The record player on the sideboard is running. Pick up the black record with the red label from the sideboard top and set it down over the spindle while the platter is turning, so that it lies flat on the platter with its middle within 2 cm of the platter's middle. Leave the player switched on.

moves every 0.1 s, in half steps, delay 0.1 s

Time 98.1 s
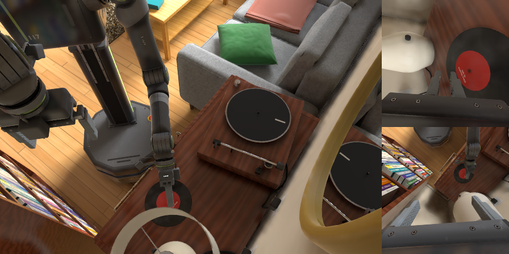C560 R435620311500600500599500515110e387591360 L478738307512557419492582557020e461704425

hold
hold
hold
hold
hold
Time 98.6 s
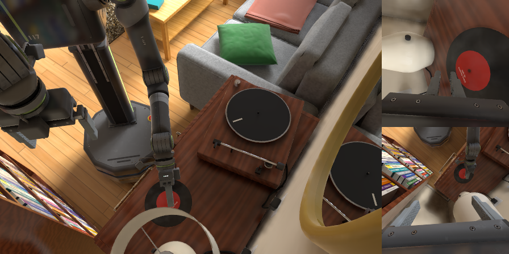C560 R435620311500600500599500515110e387591360 L478738307512557419492582557020e461704425

hold
hold
hold
hold
hold
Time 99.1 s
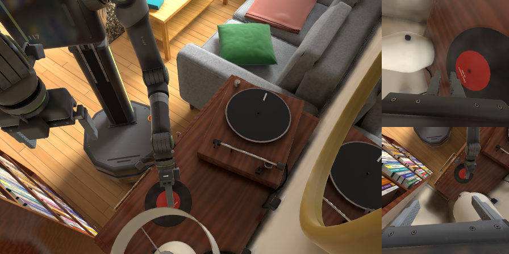C560 R435620311500600500599500515110e387591360 L478738307512557419492582557020e461704425

hold
hold
hold
hold
hold
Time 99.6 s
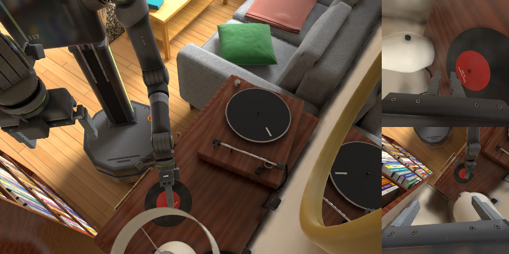C560 R435620311500600500599500515110e387591360 L478738307512557419492582557020e461704425

hold
hold
hold
hold
L499508502
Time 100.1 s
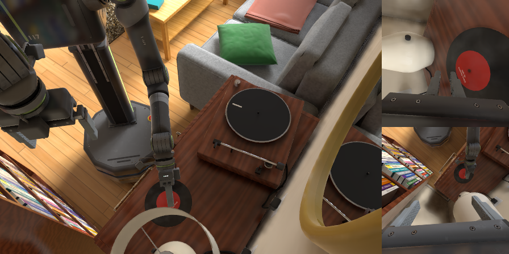C560 R435620311500600500599500515110e387591360 L478738307512557419492582557020e461704425

L499520502
L499528502501500498500
L498532503
L496524505
L497514510
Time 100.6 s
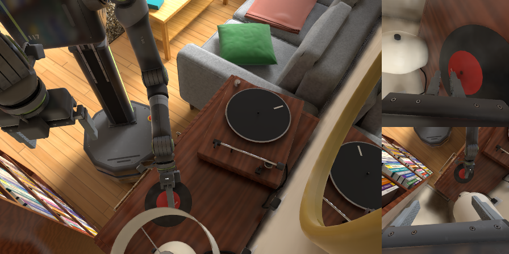C560 R435620310500600500599500515110e387591360 L478745307512558419492582557020e460704424

L492504524
L488504539
L486504549
L485504554
L484504555
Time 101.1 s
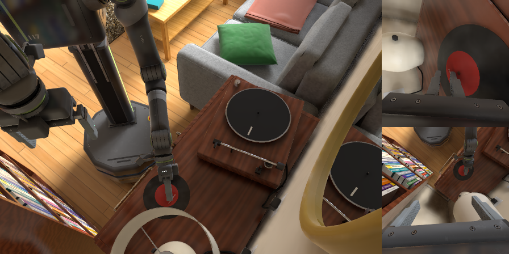C560 R435620311500600500599500515110e387591360 L475746317512557419492582556019e457706434

L483504552
L485504554
L485504554
L483504552
L484504548
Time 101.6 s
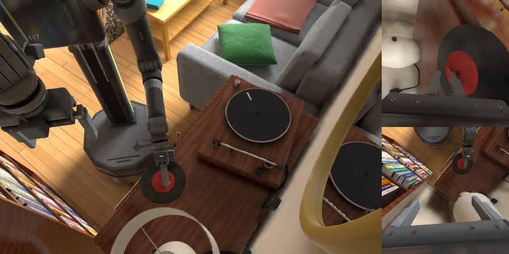C560 R435620311500600500599500515110e387591360 L471746331512557419492582556019e452707448

L488500539
L492496527
L493486520498498499500
L492474521492496497500
L490472540485492494500
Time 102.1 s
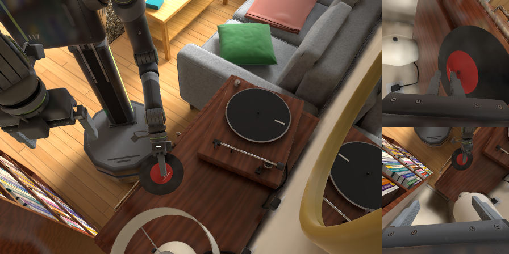C560 R435620311500600500599500515110e387591360 L469743338514555418492583555020e448707455

L487476560477488490500
L485484574473488490500
L485492576470490490500
L485498574469494492500
L485506566470498493500
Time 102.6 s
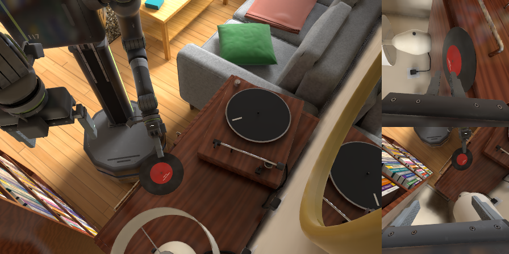C560 R434620311500600500599500515110e387591360 L466740357526532409496595532020e433702475

L485514556469502494500
L485520546471508496500
L486530532472512497500
L488536519476514499500
L491530508481514498500
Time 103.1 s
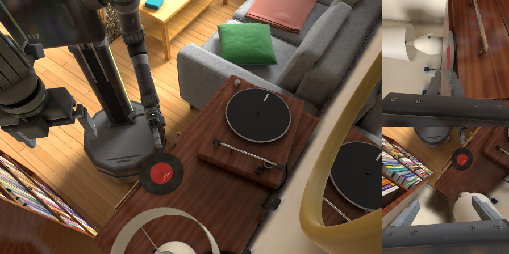C560 R435620311500600500599500515110e387591360 L462747368519506402500600506020e436701479

L495518504488510499500
L496508502494506501500
L496500502497502500500
L499498502
hold
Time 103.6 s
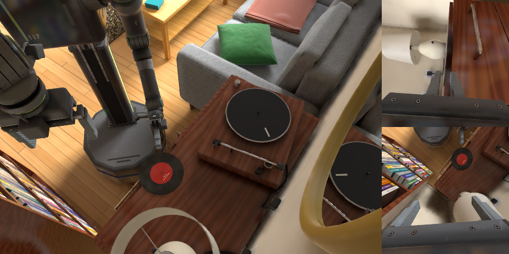C560 R435620311500600500599500515110e387591360 L462750368514500401500600500020e439702476

hold
hold
L497498500
hold
hold
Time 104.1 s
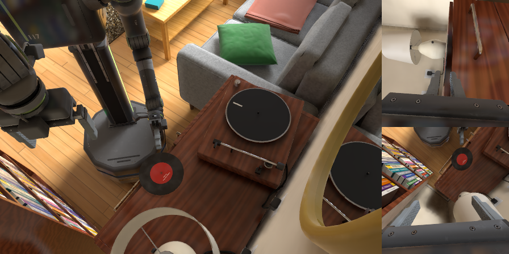C560 R435620311500600500599500515110e387591360 L462750368514500401500600500020e439702476

hold
hold
hold
hold
hold
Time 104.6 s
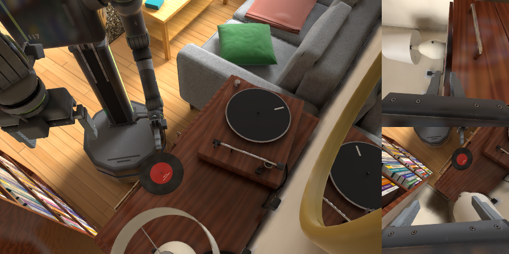C560 R435620311500600500599500515110e387591360 L462750368514500401500600500020e439702476

hold
hold
hold
hold
L501498496
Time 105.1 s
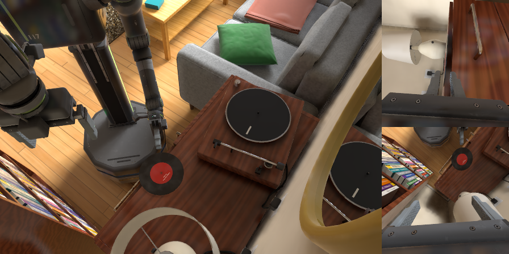C560 R435620311500600500599500515110e387591360 L462750368514500401500600500020e439702476

L502498487
L503498480
L504498475
L504498475
L501498478
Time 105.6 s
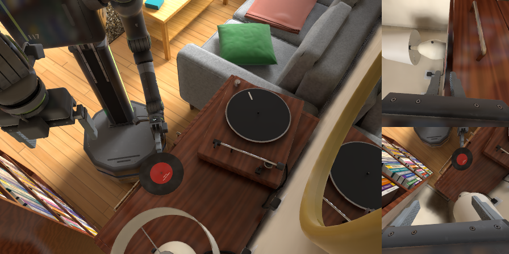C560 R435620311500600500599500515110e387591360 L463750362514500401500600500020e441703472

L501498486
L500498493
L500498497
hold
L497498500500500500480
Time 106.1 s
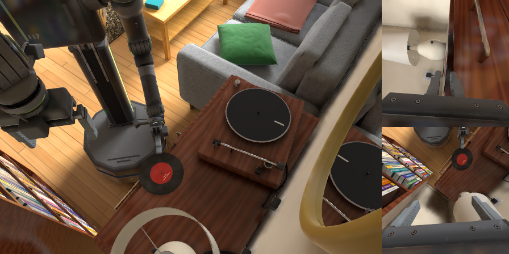C560 R435620311500600500599500515110e387591360 L464750360514500401500600500020e442704470

hold
hold
hold
hold
hold
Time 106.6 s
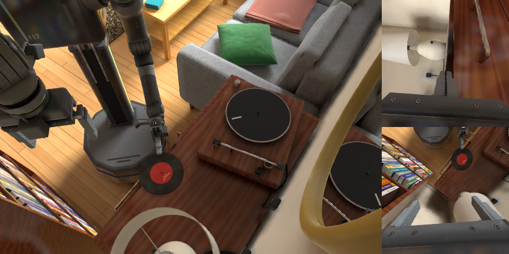C560 R435620311500600500599500515110e387591360 L463750360514500401500600500001e441704470

hold
L499492502
L499486502
L499478502
L499472502
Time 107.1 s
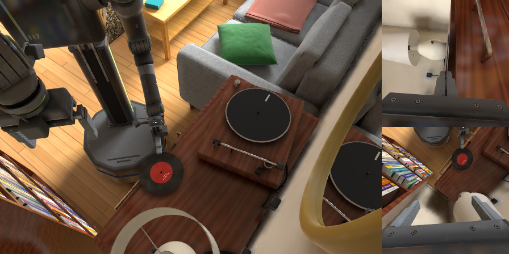C560 R435620311500600500599500515110e387591360 L464747360514500401500600500001e441704471

L498476503
L496482502
L497490500
hold
hold
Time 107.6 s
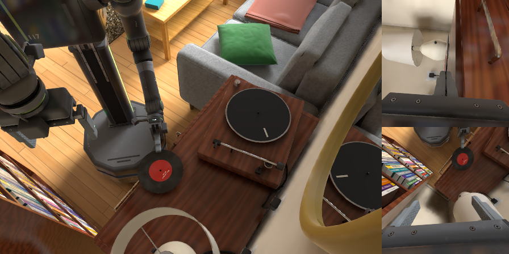C560 R435620311500600500599500515110e387591360 L463743360514500401500600500001e440703473

hold
hold
hold
hold
hold
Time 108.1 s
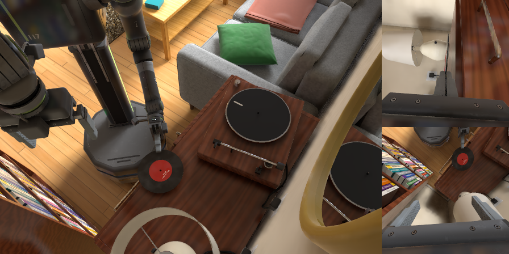C560 R435620311500600500599500515110e387591360 L463743360514500401500600500001e440703473

hold
hold
hold
hold
hold
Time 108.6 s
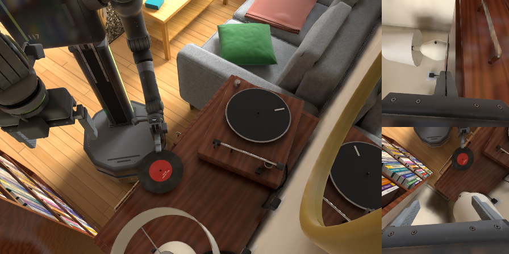C560 R435620311500600500599500515110e387591360 L463743360514500401500600500001e440703473

hold
hold
hold
hold
hold
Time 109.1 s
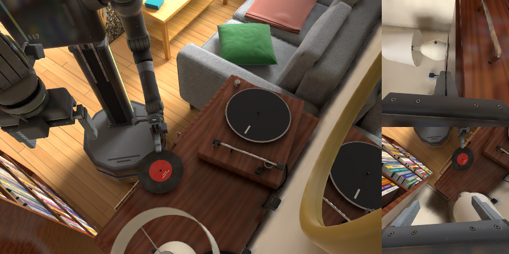C560 R435620311500600500599500515110e387591360 L463743360514500401500600500001e440703473

hold
hold
hold
hold
hold
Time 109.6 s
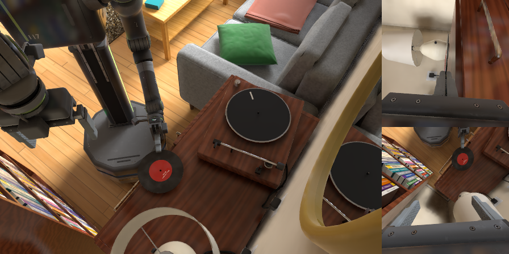C560 R435620311500600500599500515110e387591360 L463743360514500401500600500001e440703473

hold
hold
hold
hold
hold
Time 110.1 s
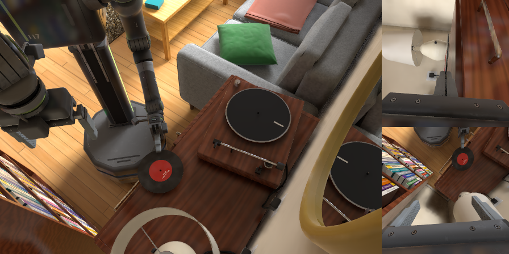C560 R435620311500600500599500515110e387591360 L463743360514500401500600500001e440703473

hold
hold
hold
hold
hold
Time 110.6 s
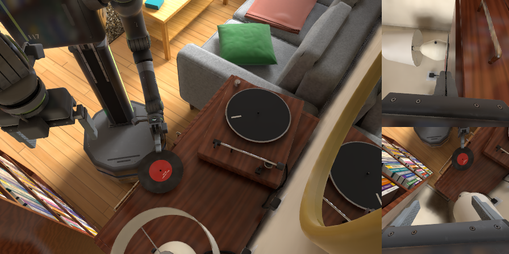C560 R435620311500600500599500515110e387591360 L463743360514500401500600500001e440703473

hold
hold
hold
L505488506498498496500
L514478515495494494500
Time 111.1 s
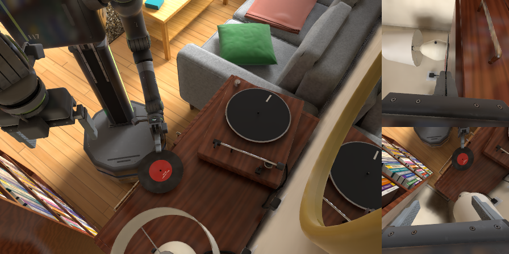C560 R435620311500600500599500515110e387591360 L464743360515499401501600500001e440703474

L524464525493490490500
L536450535490486487500
L548438543486480485500
L558434549486476482500
L566438552488474486500
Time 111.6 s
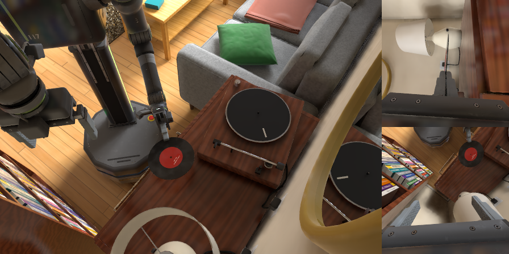C560 R435620311500600500599500515110e387591360 L476729370529487405515599491001e442699483

L572446551490472493500
L577456550493470500500
L581466548494470505500
L582474547496472509500
L582480544497472510500
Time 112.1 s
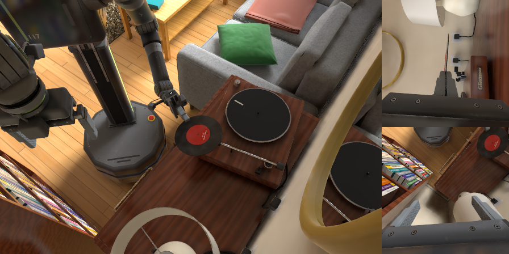C560 R435620311500600500599500515110e387591360 L498718383553483417516598490001e450694492

L582486544499472512500
L583490542499472514500
L584496541499472514500
L586500539502470514500
L584504538506470512500
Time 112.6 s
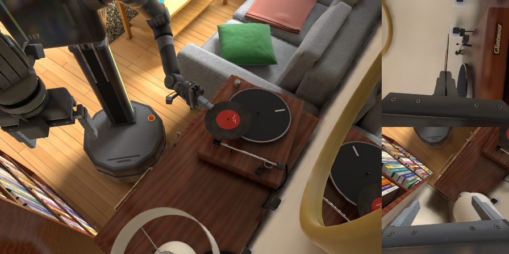C560 R435620311500600500599500515110e387591360 L522716394574491433506600494001e464690495

L581506536508470513500
L576510532508472513500
L567512528507474510500
L553512522507480508500
L540510517506484505500
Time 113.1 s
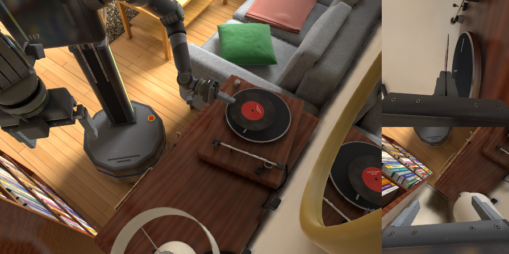C560 R435620311500600500599500515110e387591360 L541720402588505453496600501001e477686493

L528506513505488504500
L516504509502492504500
L506502505
hold
hold
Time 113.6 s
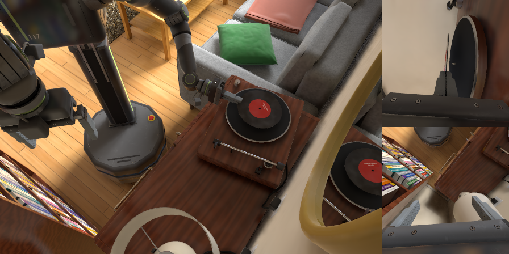C560 R435620311500600500599500515110e387591360 L546721404591508458493600503001e480686492

hold
hold
hold
hold
hold
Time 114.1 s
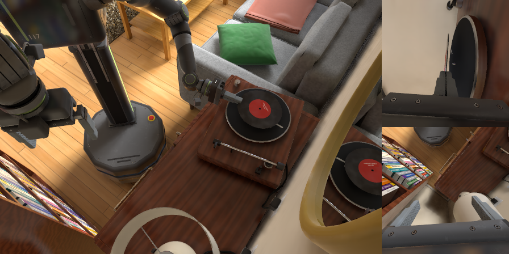C560 R435620311500600500599500515110e387591360 L546721404591508458493600503001e480686492

hold
hold
hold
hold
hold
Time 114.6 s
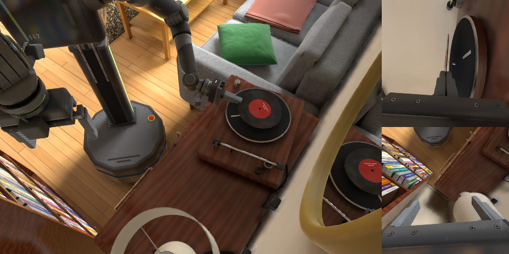C560 R435620311500600500599500515110e387591360 L546721404591508458493600503001e480686492

hold
hold
hold
hold
hold
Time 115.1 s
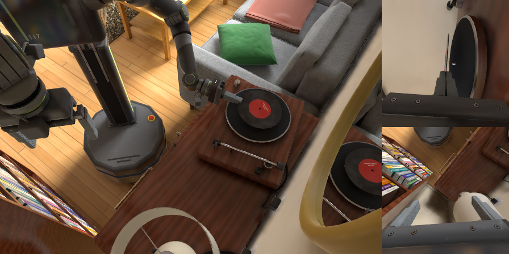C560 R435620311500600500599500515110e387591360 L546721404591508458493600503001e480686492

hold
hold
hold
hold
hold
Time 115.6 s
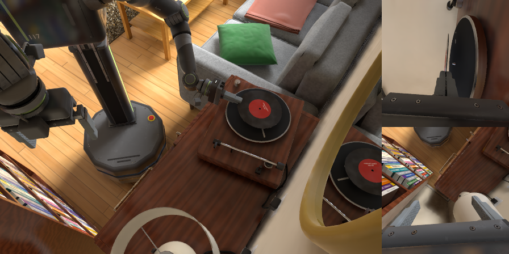C560 R435620311500600500599500515110e387591360 L546721404591508458493600503001e480686492

hold
hold
hold
hold
hold
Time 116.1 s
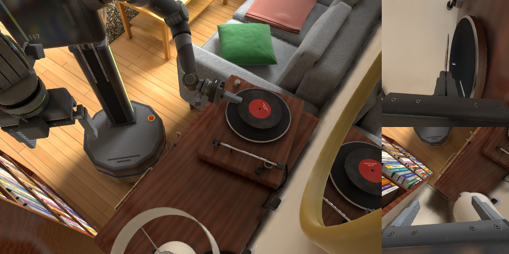C560 R435620311500600500599500515110e387591360 L546721404591508458493600503001e480686492

hold
hold
hold
hold
hold
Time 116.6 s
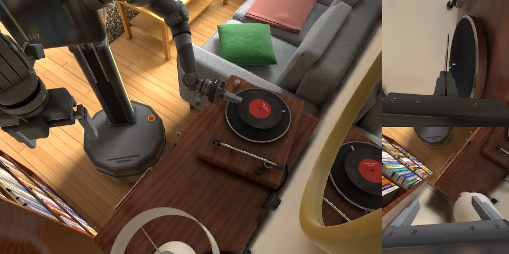C560 R435620311500600500599500515110e387591360 L546721404591508458493600503001e480686492

hold
hold
hold
hold
hold
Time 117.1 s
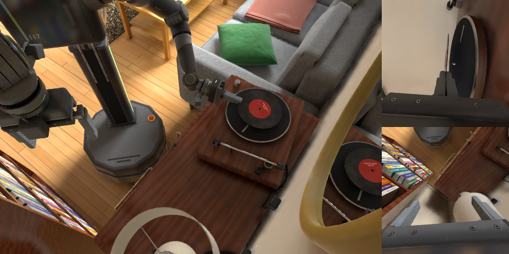C560 R435620311500600500599500515110e387591360 L546721404591508458493600503001e480686492

hold
hold
hold
L497502500
L497506500
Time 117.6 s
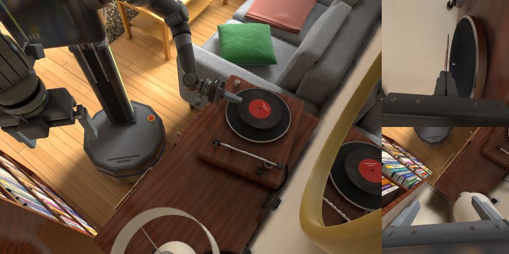C560 R435620311500600500599500515110e387591360 L546722404591508458493600503001e480686491

L497512500
L497516500
L497516500
L498512503
L498508503
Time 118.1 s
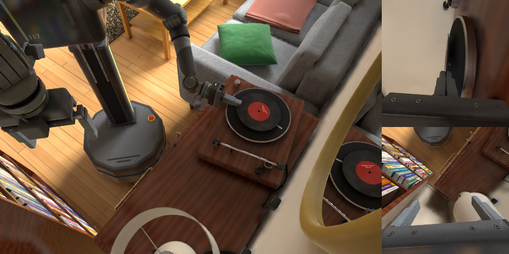C560 R435620311500600500599500515110e387591360 L546726404591508458493600503001e478688490

L499504502
hold
hold
hold
hold
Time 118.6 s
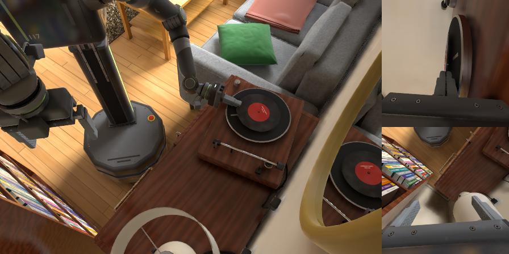C560 R435620311500600500599500515110e387591360 L546727404591508458493600503001e478689489

hold
hold
hold
hold
hold
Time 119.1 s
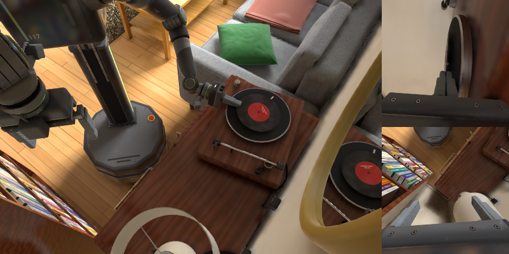C560 R435620311500600500599500515110e387591360 L546727404591508458493600503001e478689489

hold
hold
hold
hold
hold
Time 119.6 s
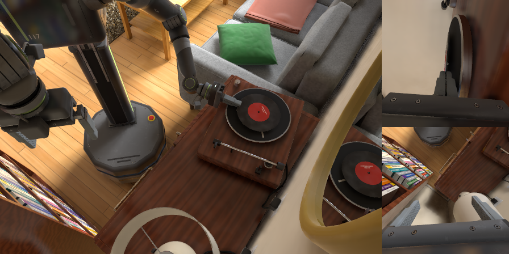C560 R435620311500600500599500515110e387591360 L546727404591508458493600503001e478689489

hold
hold
hold
hold
hold
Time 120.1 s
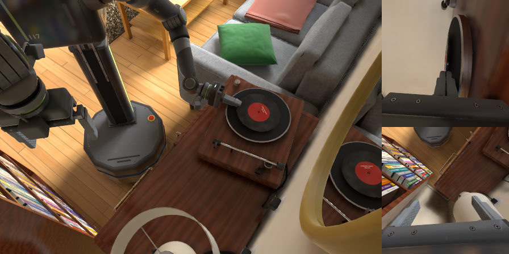C560 R435620311500600500599500515110e387591360 L546727404591508458493600503001e478689489

hold
hold
hold
hold
hold
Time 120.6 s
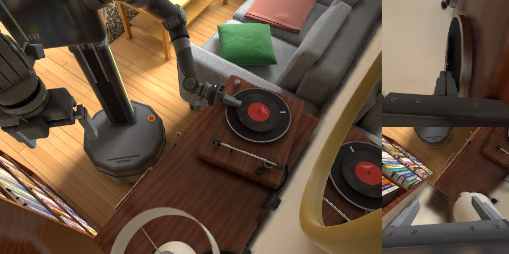C560 R435620311500600500599500515110e387591360 L546727404591508458493600503001e478689489

hold
hold
hold
hold
hold
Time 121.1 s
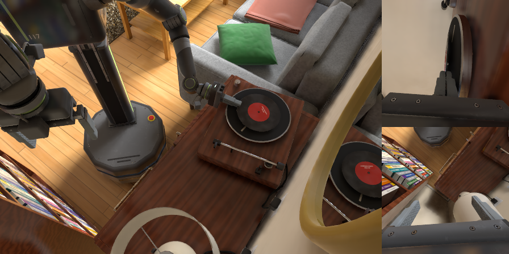C560 R435620311500600500599500515110e387591360 L546727404591508458493600503001e478689489

hold
hold
hold
hold
hold
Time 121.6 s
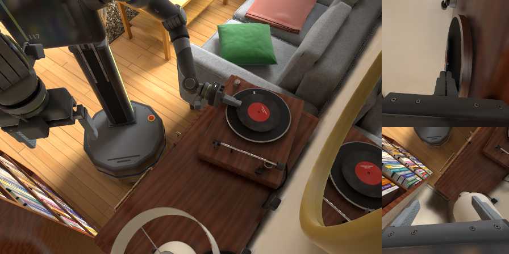C560 R435620311500600500599500515110e387591360 L546727404591508458493600503001e478689489

hold
hold
hold
hold
hold
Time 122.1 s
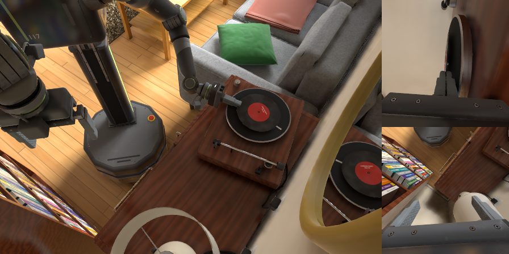C560 R435620311500600500599500515110e387591360 L546727404591508458493600503001e478689489

hold
L497498500501500498510
L497498500501500498507
hold
hold
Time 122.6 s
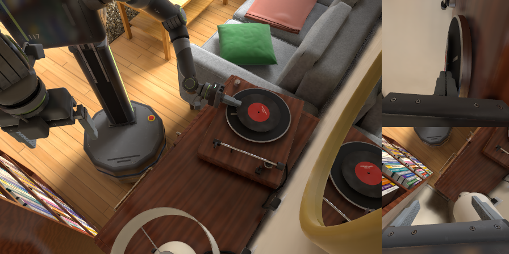C560 R435620311500600500599500515110e387591360 L546727404591508458493600504001e478689489

hold
hold
L498498503
L494498505
L488498506
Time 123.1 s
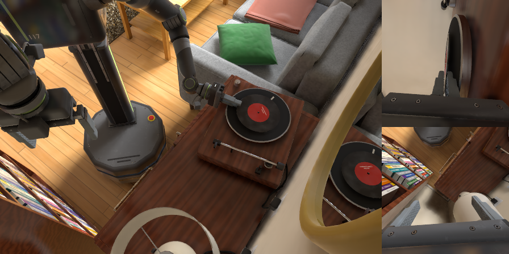C560 R435620311500600500599500515110e387591360 L545727404591508458493600504006e477689489

L481498508
L477494510
L473488512
L469480514500500500524
L464474518
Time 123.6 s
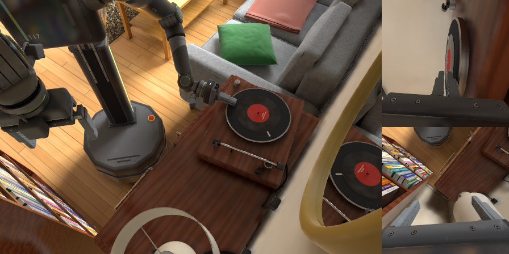C560 R435620311500600500599500515110e387591360 L539725407591508458493600504006e473688493

L463470520
L462468517
L466472515
L476478512
L485486506
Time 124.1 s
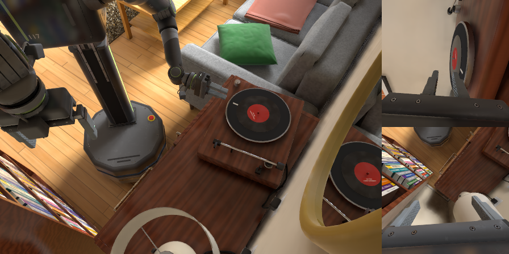C560 R434620311500600500599500515110e387591360 L530717411591508458493600504030e466686500

hold
hold
L499498502
hold
hold
